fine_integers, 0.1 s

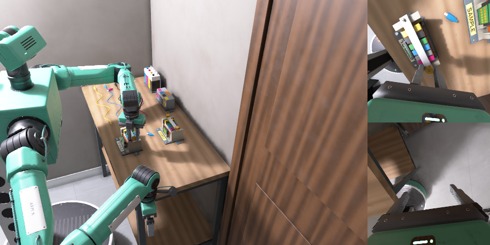R 440 -405 32, 0 0 -100, 0 -100 0, 110. L 448 23 87, 0 0 -100, 91 -41 0, 28. Base. Camera 353 -1123 961, 23 79 -57, 97 -26 3
44029,-40536,3163,-31403,-6,35,11000,44806,2312,8656,26402,16993,58,2781,0,0,0

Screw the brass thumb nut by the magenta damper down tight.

44041,-40540,3154,-31411,-7,17,11000,44810,2301,8663,27664,14874,49,0,0,-15,-3
